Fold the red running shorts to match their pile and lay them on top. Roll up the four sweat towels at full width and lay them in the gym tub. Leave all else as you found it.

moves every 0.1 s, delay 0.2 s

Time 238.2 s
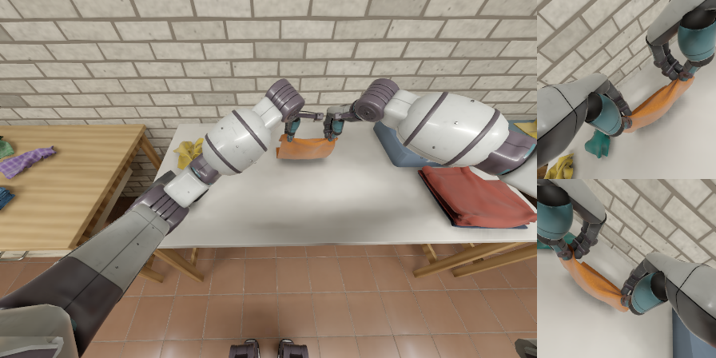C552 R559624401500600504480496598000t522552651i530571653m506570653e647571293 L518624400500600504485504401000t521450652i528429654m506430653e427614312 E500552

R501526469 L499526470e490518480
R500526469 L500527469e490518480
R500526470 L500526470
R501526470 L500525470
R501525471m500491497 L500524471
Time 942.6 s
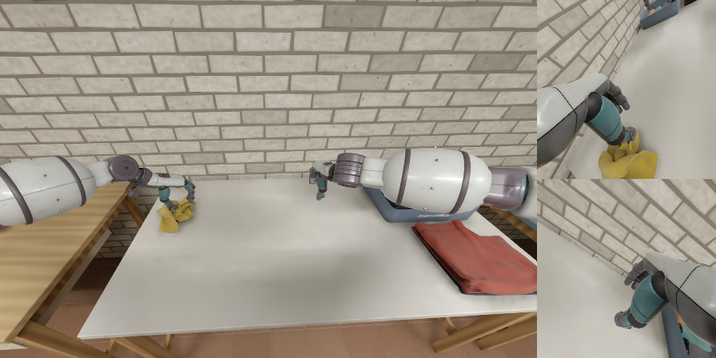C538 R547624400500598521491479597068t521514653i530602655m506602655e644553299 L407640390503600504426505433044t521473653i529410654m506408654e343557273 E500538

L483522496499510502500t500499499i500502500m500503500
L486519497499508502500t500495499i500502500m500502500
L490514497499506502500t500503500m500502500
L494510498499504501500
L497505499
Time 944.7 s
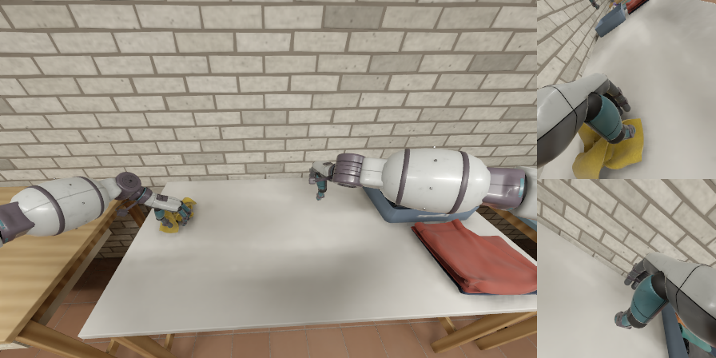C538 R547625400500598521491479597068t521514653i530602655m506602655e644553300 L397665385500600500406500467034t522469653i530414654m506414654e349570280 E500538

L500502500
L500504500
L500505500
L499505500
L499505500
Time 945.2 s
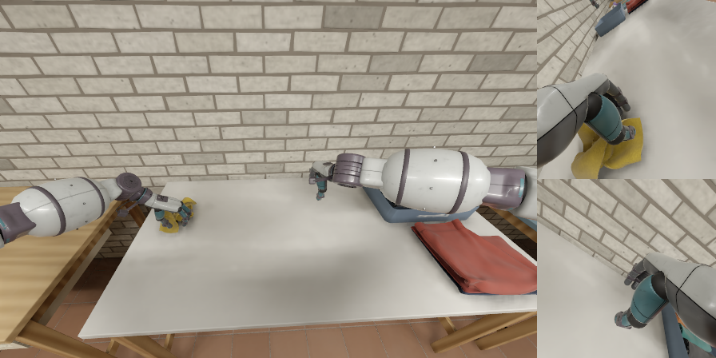C538 R547625400500598521491480598068t521514653i530602655m506602655e644553300 L396667385500600500406500467036t522470653i530414654m506414654e349571280 E500538

L500505500
L500505500
L500505500
L500506500
L500506500
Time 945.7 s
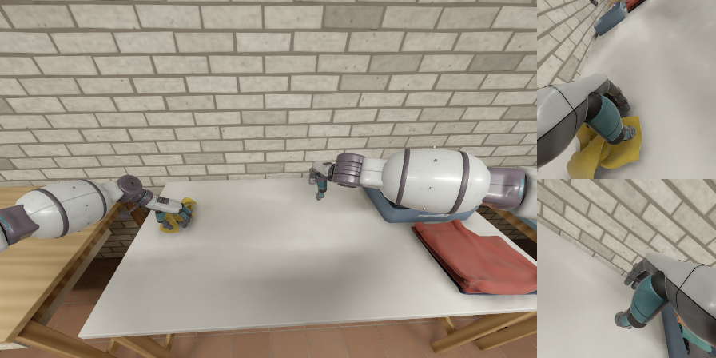C538 R547625400500598521491480597068t521514653i530602655m506602655e644553300 L396669385500600500406500467036t522470653i530414654m506414654e350572280 E500538

L500500500
Lt499500501
hold
hold
hold
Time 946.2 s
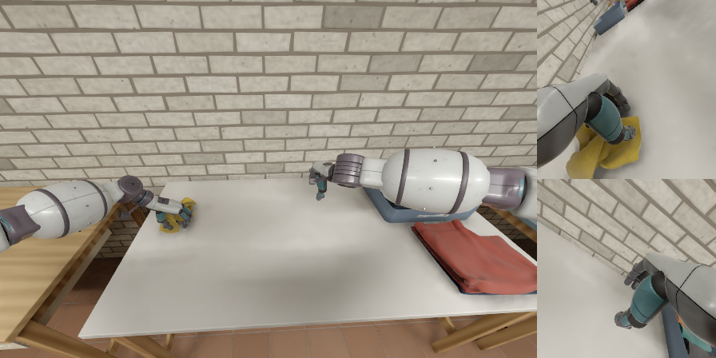C538 R547625400500598521491480598068t521514653i530602655m506602655e644553300 L396670385500600500406500467036t522471653i530414654m506414654e350573280 E500538

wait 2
L500502500
Lt500496499i500501500m500501500
L500502500t500498499i500499500m500499500
Lt501490498i500505499m500502500
Lt500499500i500501500m500501500
Li500500501m500500501
Lt501490498i500506499m500504499
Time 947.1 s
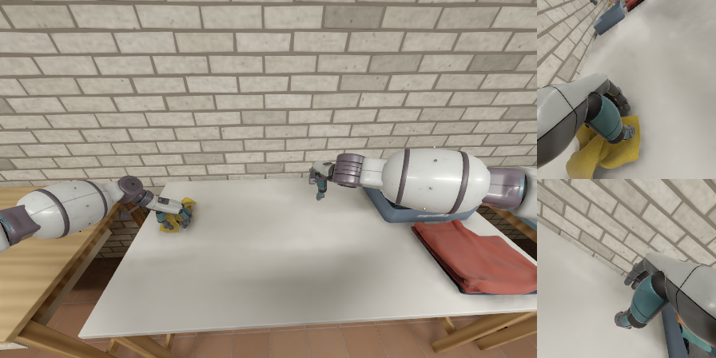C538 R547625400500598521491480597068t521514653i530602655m506602655e644553300 L396670385500600500406499467033t521467653i530415654m506414654e350573280 E500538

L500502500t500501501i500501500m500501500
L500503500t500498500i500503500m500501500
Lt501490497i500508498m500504499
Lt502478492i500517495m500509497
Lt503473491i500518494m500511497
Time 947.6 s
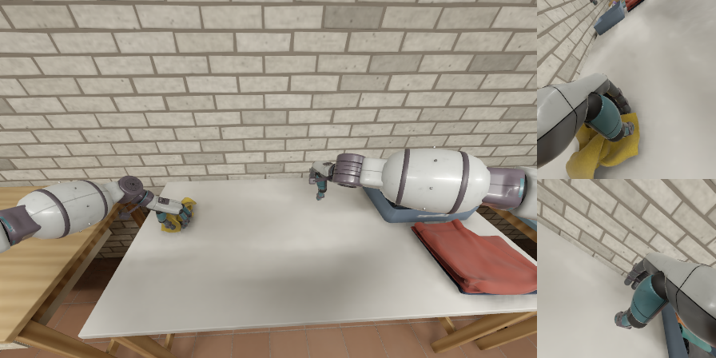C538 R547625400500598521491479597068t521514653i530602655m506602655e644553300 L396670386500600500406500467024t522462652i530418654m506417654e350573280 E500538

L500502500t502482493
Lt501488496i499508497
L500502500t501494499i499507499m500500501
Lt500499501i500504500m500499502
Lt500502502i500503501m500498502
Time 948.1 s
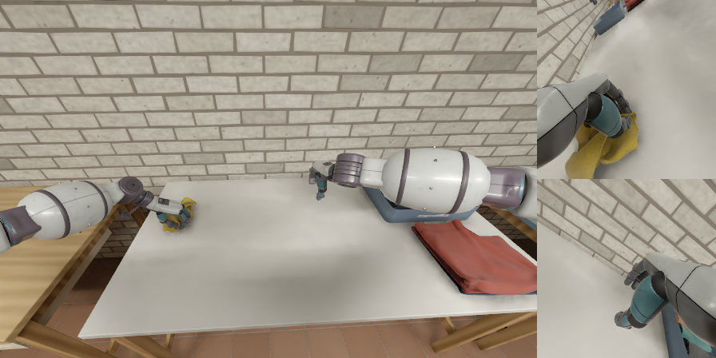C538 R547625400500598521491479597068t521514653i530602655m506602655e644553300 L396670385500600500406500467000t523447648i530428652m506428651e350573280 E500538

L499503500t500503501i500502500m500499501
L499504500t500504502i500501500
Lt500504502m500500501
L499503500t500506502i500500501
Lt499507503i500499501
Lt499508503i500498501m500499501
Lt500495499i500505498m500503499
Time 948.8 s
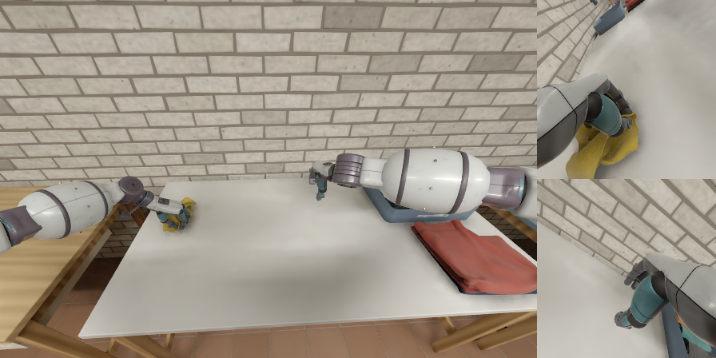C538 R547625400500598521491480597068t521514653i530602655m506602655e643553300 L396670386500600500406500467002t522450651i530428654m506426654e350573281 E500538

Lt502485494i500513495m500507497
L498503500t503478491i499517493m500510496
Lt503477490i499517493
Lt503477490i499517493m501505498
Li500518493m501505498
Lt503477490
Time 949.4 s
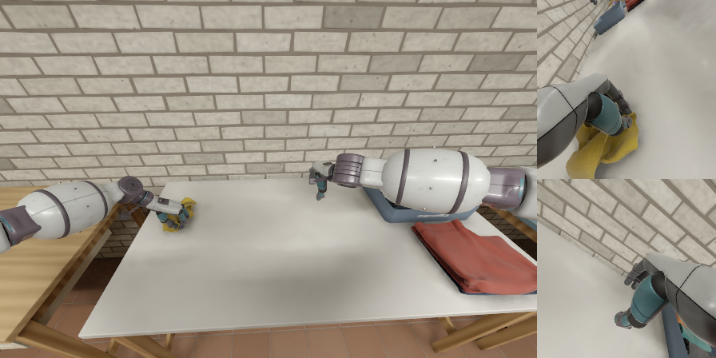C538 R547625400500598521491479597068t521514653i530602655m506602655e644553300 L396670385500600500406500467000t522447651i529429653m506432652e350573280 E500538

Lt503476489m500506497
Li499519492
hold
L501503500
hold
Rt500497501i499505501m500492497
Rt500488501i496514501m500473485
Rt500480501i494520500m501459463
Rt500478498i493518498m502463449
Rt500485497i495513497m502480461
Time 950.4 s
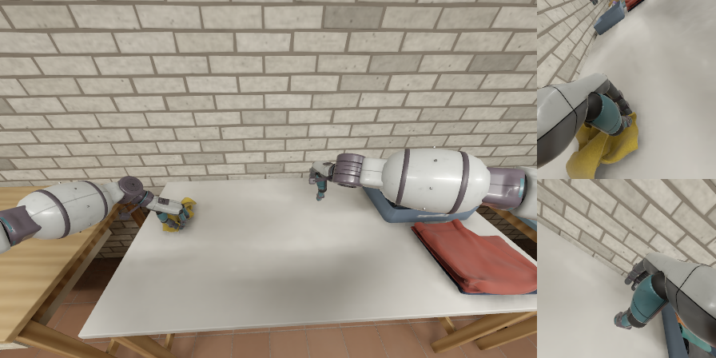C538 R547625400500598521491479597070t521509654i528608656m506591650e644553300 L396670386500600500406500467000t522447651i530429654m506432652e350573280 E500538

Rt500492498m501494481
Rm501498492
Rm500500494
L500502500
R500499501500500502500 L500501500
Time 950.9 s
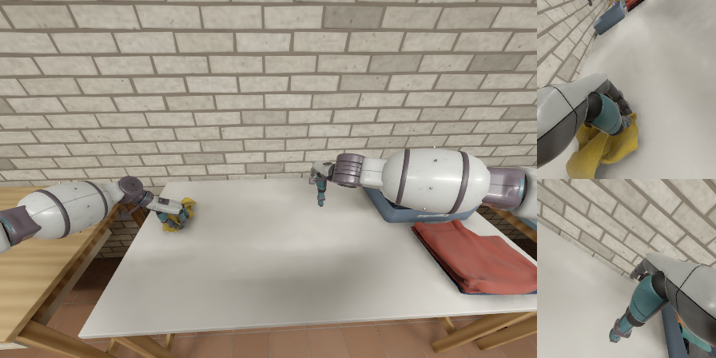C538 R547625400500598521491479597086t521486652i521630653m508554598e644553300 L396670386500600500406500467000t522447651i530429654m506432652e350573280 E500538

R500497501499500504500t500502501i500499501m500500499 L500499500
R501495500498499505500t500505501i500496501m500500499 L500497500
R502494500498499507500t500502500i500499500 L501494500
R503492500499499508500t500502501i500499501 L501492500
R503491500498500510500t500502501i500499501 L501490500
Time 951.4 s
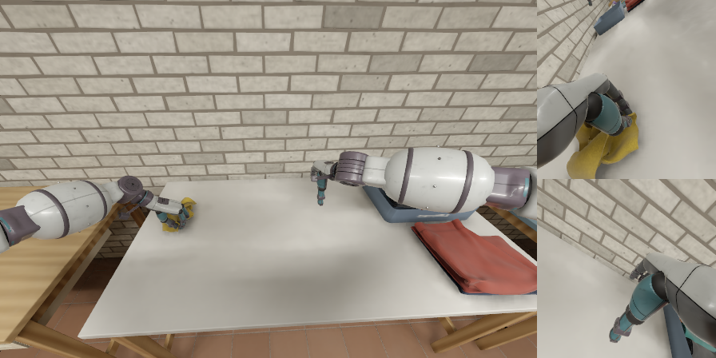C538 R546623400495598519492481598083t521487652i521627653m508554593e645553298 L396669385500600500406500467000t522447651i530429654m506432652e350573280 E500538

R502490500498499511500i500498501 L502488500
R503490500497499512500t500502500i500497501 L502487500
R503490500497499512500t500502501i500495502 L502486500
R503489500498499512500t500510502i500488503m500500497 L503484500
R503490500497499512500t500502500i500499500m500500501e507496490 L505482500500499500500
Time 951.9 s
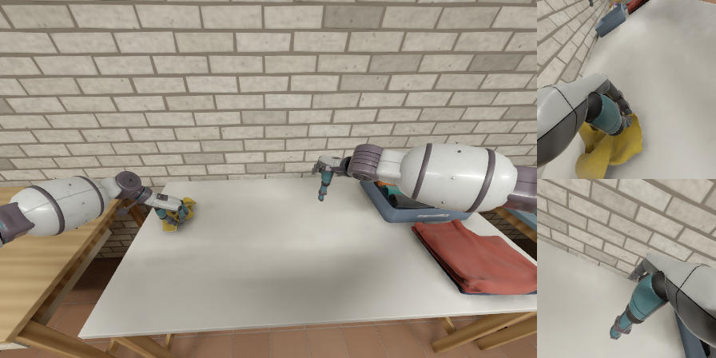C538 R547618400477596515494483598078t521491653i521625654m508554593e649552293 L397664385500600500406500467000t522447651i530429654m506432652e349571279 E500538

R503491500497499512500t500505501i500496501m500500499e506495491 L506481500500498500500
R502490500498499512500t500513502i501488502m500500497 L507480500500497499500
R503491500498499512500t500499499i500504498m500500501 L508480500500497499500
R503490499500500513500t500497498i500506497 L510479500500498500500e496488498
R502489498504500513500t500494498 L512478500500498500500
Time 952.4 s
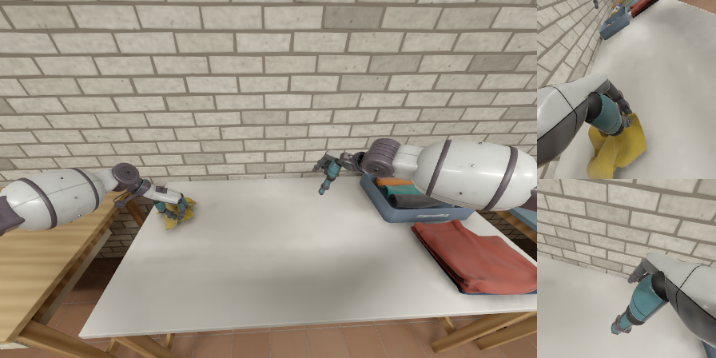C538 R547613400456589510495487599063t522500655i522613657m508555591e653551288 L400654386500600500407500464000t522447651i530429654m506432652e347567277 E500538

R502490497507501512500t500499499 L513477500500497500500
R502489496510502512500t500502500i500499499 L513477500500497500500
R502489495511502511500t500507501i500493501m500500499 L512479499500498500500
R501490495512501510500t500515501i500485502m500499496 L513479499500498500500
R501490496513501509500t500502500i500498500m501500500e505527481 L513479500500497499500
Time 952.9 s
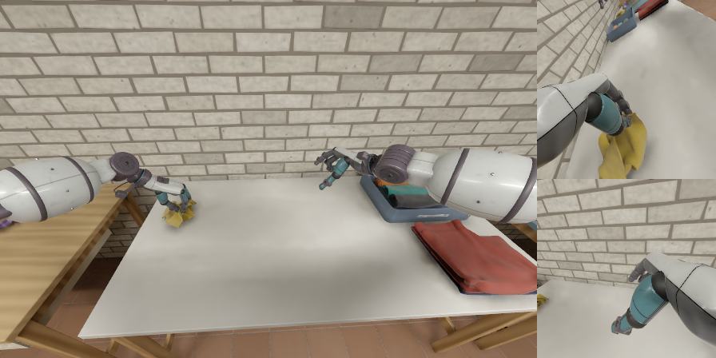C538 R548605399436575519501476597066t522499653i522617654m508554593e659557278 L407641386500600500409500459000t522447651i530430654m506432652e345560276 E500538

R500492495513500508500t500502500i500496500m501500500e503530483 L513480500500497499500
R500492496513499506500t500495499i500506499m500501502e501532484 L513479500500497500500e499489501
R501494497513498504500t500501500i500499500e499533485 L513479499499497500500
R501493498513497502500t500511500i500489500m500500498 L513477500500498500500
R500496498512495501500t500500499i500499499m500500501 L512480499500498500500
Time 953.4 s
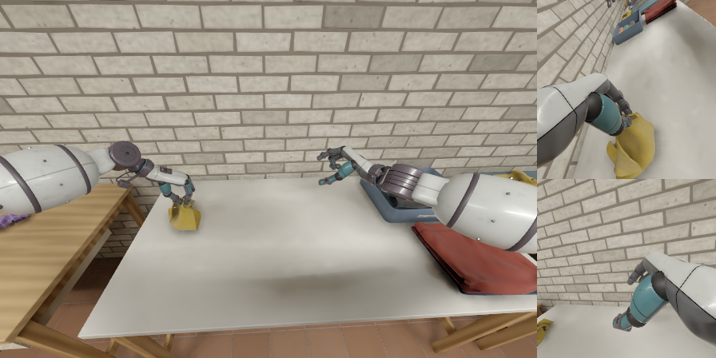C538 R548600397428561532505458590056t522506654i522609655m509554592e661568270 L413631385500600500411500455000t522447651i530430654m506432652e344557276 E500538

R499496498512494500500t500501500i500500499m500500501 L512479499500497499500
R500496499512493498500t500497499 L512478499500497499500
R500497499512493498500 L513478498500497500500
R500496499512493498500i500498500 L513478498500497500500
R499497498512493497500t500501500 L513479498500497499500
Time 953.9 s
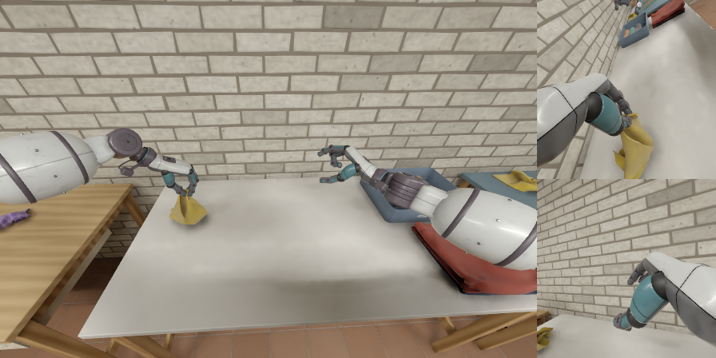C538 R548596397424552538495436577052t522509653i522607654m509555593e658583265 L420618385501600501413501450000t522447651i530430654m506432652e344552276 E500538

R499496498511494497500 L512480499500497499500e500490501
R499498499507496499500 L507488499
R499500500
R499501501500500500500
hold
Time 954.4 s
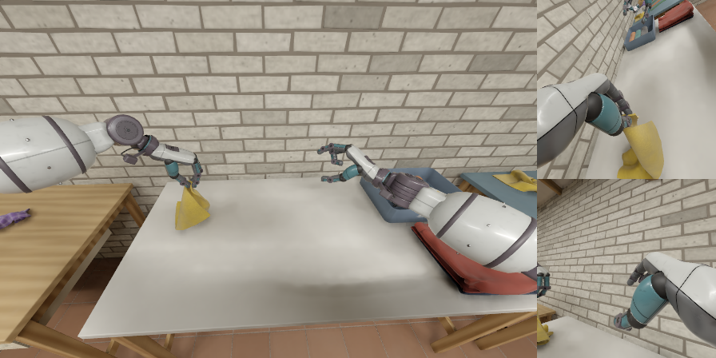C538 R547594396422548539486424564050t522510653i522606654m509555593e656589265 L426609384501600501416501446000t522447651i530430654m506432652e344548277 E500538

R500500500 L500500500
hold
hold
hold
hold
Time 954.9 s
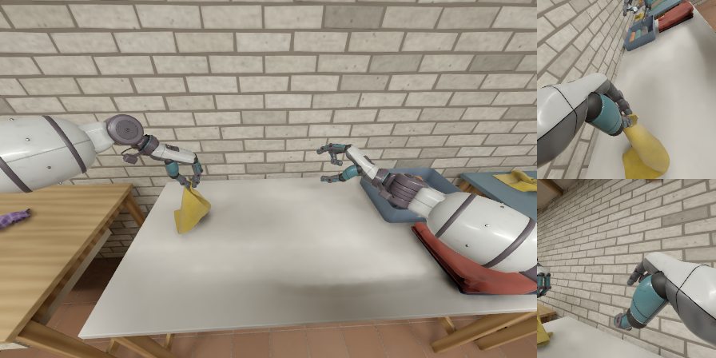C538 R547594396422548539486425564050t522510653i522606654m509555593e656589265 L426609384501600501416501446000t522447651i530430654m506432652e344548277 E500538

hold
hold
hold
hold
hold
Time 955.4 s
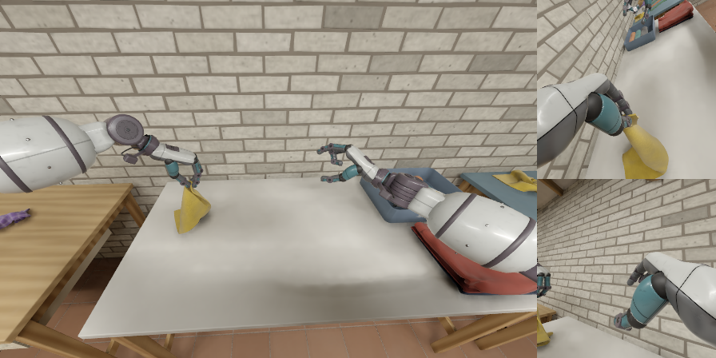C538 R547594396422548539486425564050t522510653i522606654m509555593e656589265 L426609384501600501416501446000t522447651i530430654m506432652e344548277 E500538

hold
hold
hold
hold
hold
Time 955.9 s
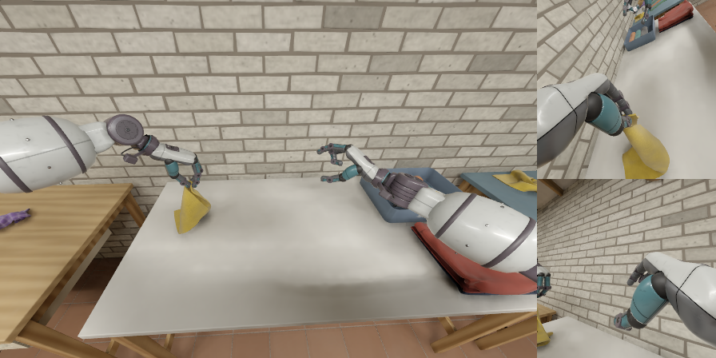C538 R547594396422548539486425564050t522510653i522606654m509555593e656589265 L426609384501600501416501446000t522447651i530430654m506432652e344548277 E500538

hold
hold
hold
hold
hold
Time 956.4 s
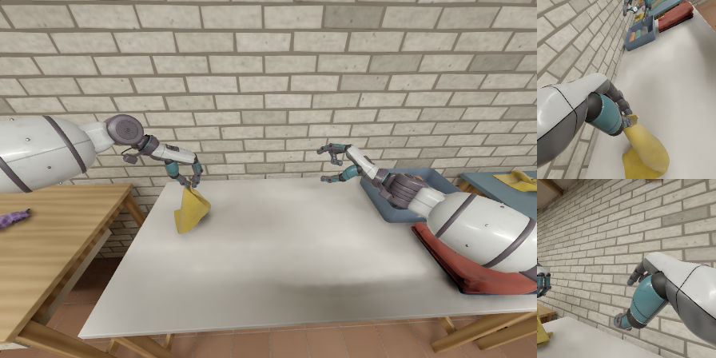C538 R547594396422548539486425564050t522510653i522606654m509555593e656589265 L426609384501600501416501446000t522447651i530430654m506432652e344548277 E500538

hold
hold
hold
R500498499505497499500t500501500i500498500 L506489499501498500500
R499496498510494497500t500504500i500496500 L512479499501497500500
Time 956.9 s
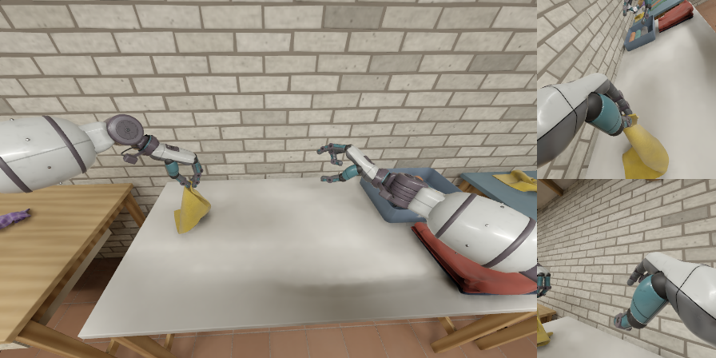C538 R547594396422548539486425564050t522510653i522606654m509555593e656589265 L426609384501600501416501446000t522447651i530430654m506432652e344548277 E500538

R499496497512493496500t500513500i501487500m500500497 L514475498500497500500
R499497498512493496500t500503500i500497500m500499500 L514478498500497500500
R499498499512494496500t500501500i500499500 L514479498500497500500
R498497499512494496500t499499500i499502500m500500502 L513479499500497500500
R498497499511493496500 L513478498500497500500e503489505
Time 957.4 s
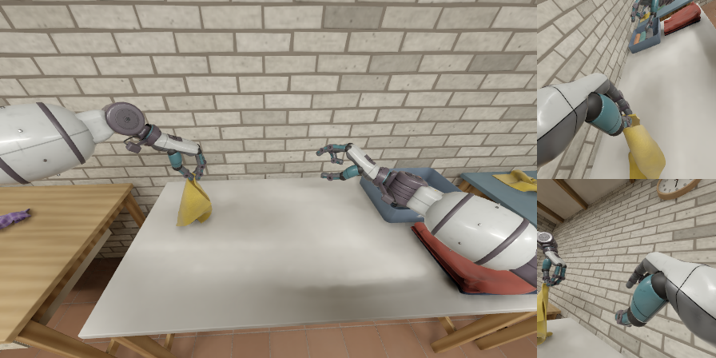C538 R546593395420546540475415547039t522517653i522598654m509554592e654592266 L432599384501600501418502442000t522447651i530430654m506432652e344546278 E500538

R498497499511493496500t500501500i500499500 L514479497500497499500e502489503
R499498499512494495500t500502500i500498500 L514478498500497499500
R500498499512494495500t501508500i501492500m500500498 L513479498500497500500
R499499500512494496500t500503500i500498500m500500499 L513479497500497500500
R499499500512494496500t500506500i500494500m500500499 L513479498501497500500
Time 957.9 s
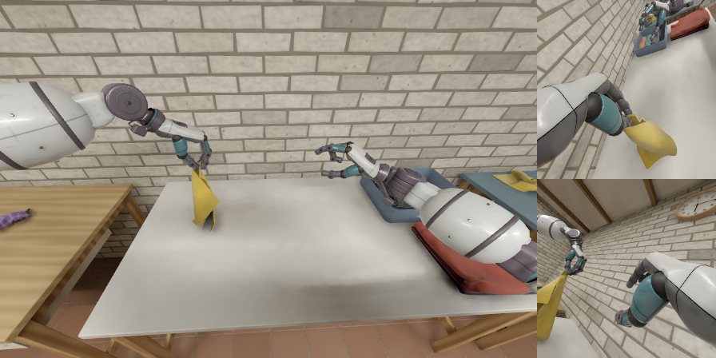C538 R546591394420543541464410523038t521517653i522598654m509554593e651596269 L439587383502600502422502438000t522447651i530430654m506432652e346541280 E500538

R500500500511494495500t500513498i501487498m500500496 L513478498501497500500
R500498500511494495500t500502500i500499500m500500501 L513478497500497499500
R500498500512494496500 L513478497500497499500e504489505
R500499500512493496500t500496501i499505501 L513479498500497500500e505488506
R500500501512493495500 L513479498500497500500e505490506
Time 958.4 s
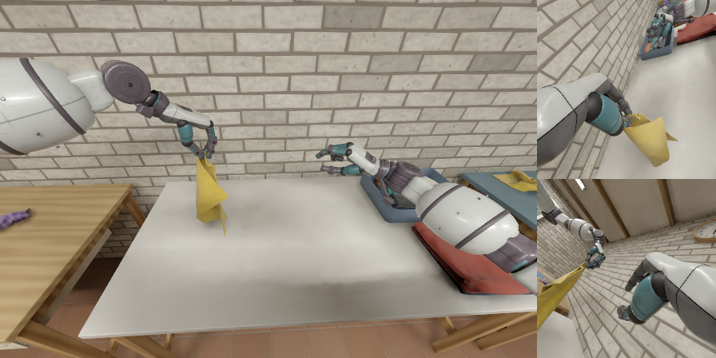C538 R545590394418540542455411498023t522527653i522588654m509554591e648597273 L447575382502600502426503433000t522447651i530430654m506432652e348537283 E500538

R500498501512494496500t500501500 L513478498501498499500e504489504
R500500500511494496500t500503500i500498500 L512479497501497499500
R500499500511493495500t500509499i501493499m500500498 L513478496501497499500
R500498500512493495500t500503500i501497500m499500500 L513477496501497499500
R500499501512494496500t500504500i500496500m499500500 L513479497501497499500
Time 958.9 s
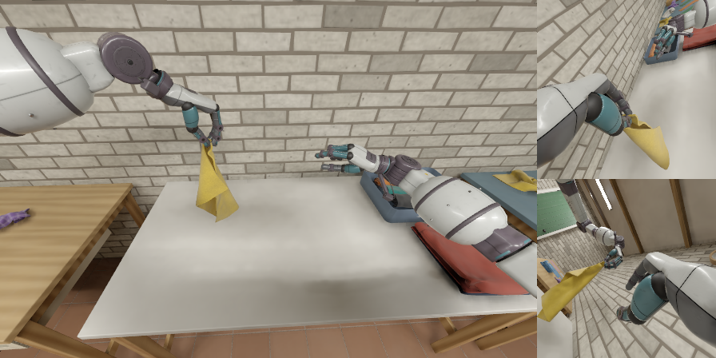C538 R545589394416537541451417473026t522526653i522591655m509554593e644598278 L453563380503600504430505429000t521447651i530430654m506432652e350530285 E500538

R500499501512493496500t501512498i502488498m500500498 L512479498501497499500
R501499501512493495500t500501500i500499500m500500501 L512478498501497499500
R500500500512493495500t500499500i500501500 L513478497501497499500
R500499500512493496500t499495501i499504501m500500502 L513479496501497499500e506487504
R500499501512493496500 L512478497502497499500e506485503
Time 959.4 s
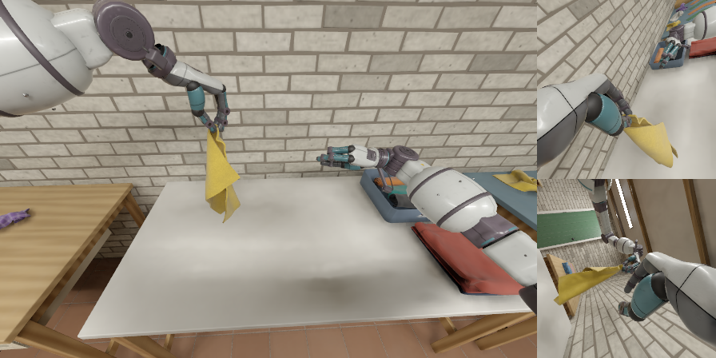C538 R546589394414534539450431449012t522535652i523582654m508554592e640597285 L460552379505600506434507425000t521447651i530430654m506432652e353526288 E500538

R500499501512493496500 L512478497502497499500
R500500500512493496500 L513480497501498499500
R500499501513493496500 L513478497501498499500
R500499501513493496500 L512478497501497499500
R500500500512492496500 L512478496501497499500
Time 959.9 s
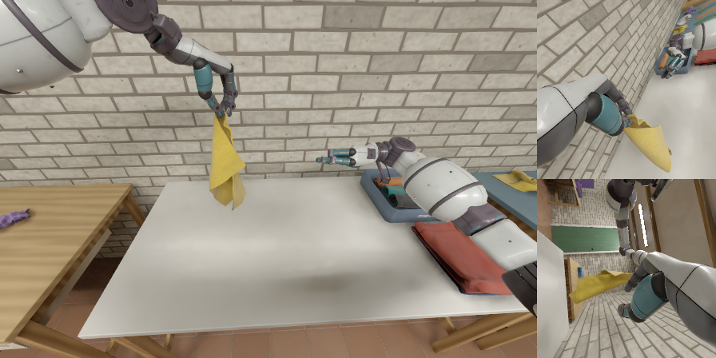C538 R546588394411530535454449428017t521532653i523585654m508554593e636596291 L468540378506599508438510422000t521447651i530430654m506432652e356519291 E500538

R501499500512492496500 L513479496501497499500
R500500501513493496500 L512479497501497499500e509485504
R500500501513493496500 L510482497501497500500
R500499501512493496500 L509484497501498500500
R500501501512493497500 L507488498501498499500
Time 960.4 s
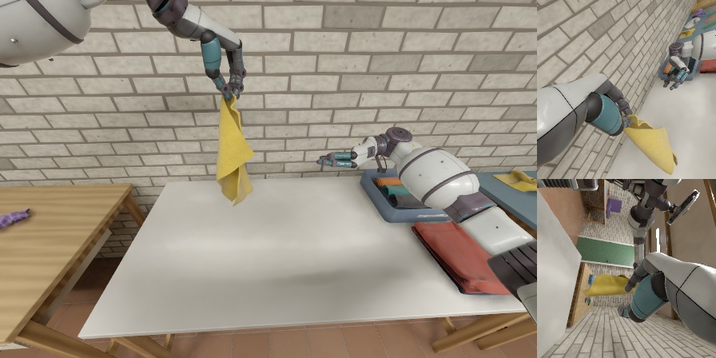C538 R546588394409528530463471412017t521532653i523585654m508554593e632593298 L474529376507599511442513419000t521447651i530430654m506432652e360513294 E500538

R500500501513493497500 L505489499
R499500501513493497500 L504492499
R500499501512493497500 L503494499500499500500
R500500500508496498500 L502497499
R500500500 L501499500
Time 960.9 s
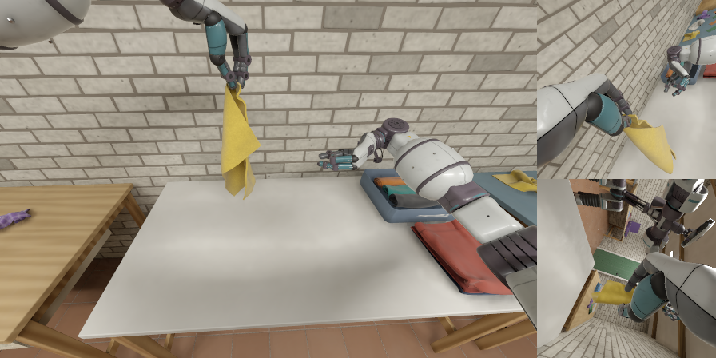C538 R546588394406525523475497403017t521532653i523585654m508554593e628589303 L477523375507599512445514418000t521447651i530430654m506432652e364509295 E500538

hold
hold
hold
hold
hold
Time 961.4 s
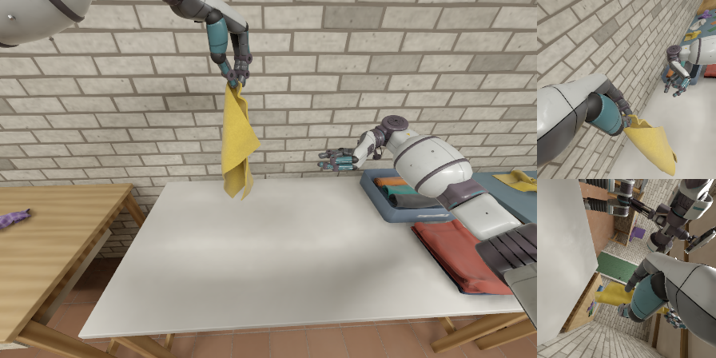C538 R546588395406525523476500403017t521532653i523585654m508554593e628589304 L478523375507599512445514418000t521447651i530430654m506432652e364509295 E500538

hold
hold
hold
hold
hold
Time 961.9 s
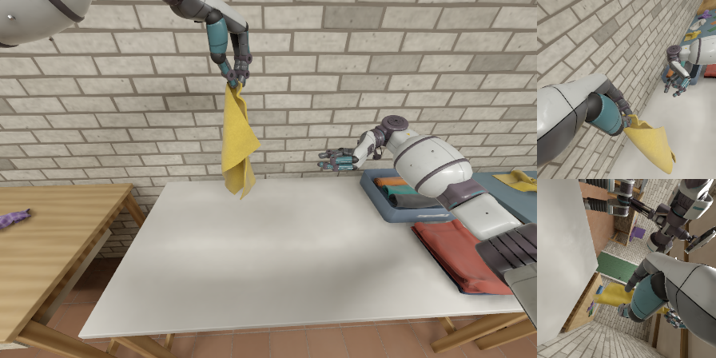C538 R546588395406526523476500403017t521532653i523585654m508554593e628589304 L478523375507599512445514418000t521447651i530430654m506432652e364509295 E500538

hold
hold
hold
hold
hold
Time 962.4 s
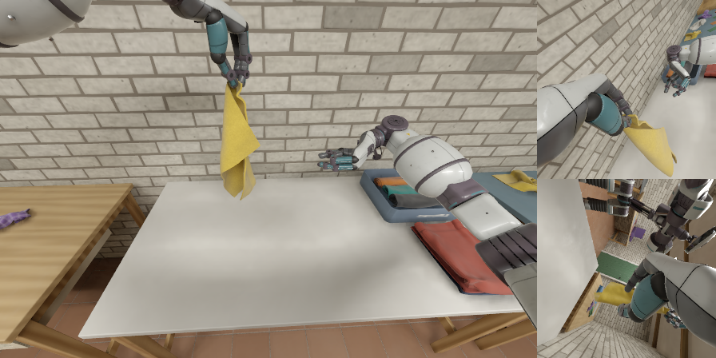C538 R546588395406526523476500403017t521532653i523585654m508554593e628589304 L478523375507599512445514418000t521447651i530430654m506432652e364509295 E500538

hold
hold
hold
hold
hold
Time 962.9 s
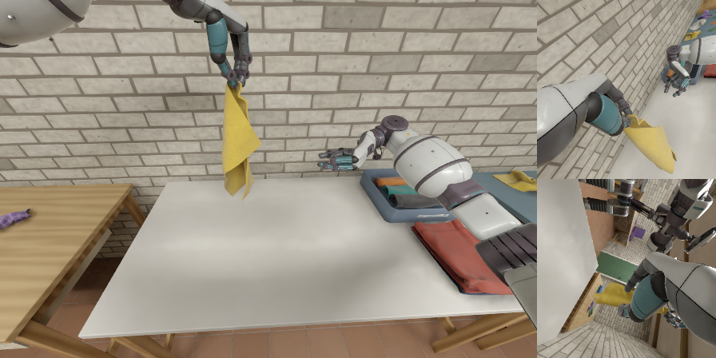C538 R546588395406526523476500403017t521532653i523585654m508554593e628589304 L478523375507599512445514418000t521447651i530430654m506432652e364509295 E500538

hold
hold
hold
hold
hold
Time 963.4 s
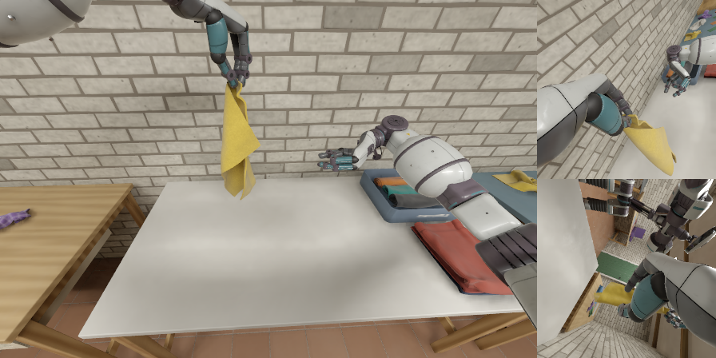C538 R546588395406526523476500403017t521532653i523585654m508554593e628589304 L478523375507599512445514418000t521447651i530430654m506432652e364509295 E500538

hold
hold
hold
hold
hold
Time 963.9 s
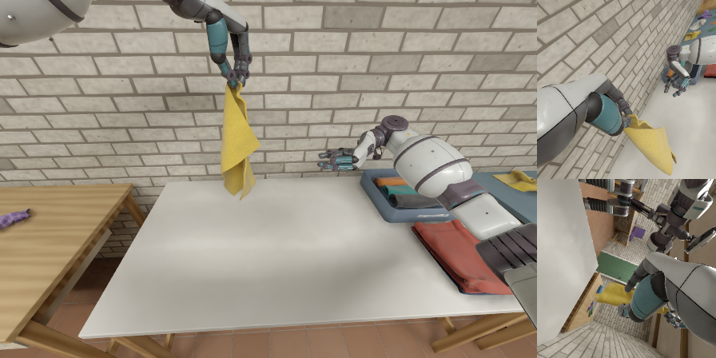C538 R546588395406526523476500403017t521532653i523585654m508554593e628589304 L478523375507599512445514418000t521447651i530430654m506432652e364509295 E500538

hold
hold
hold
hold
hold
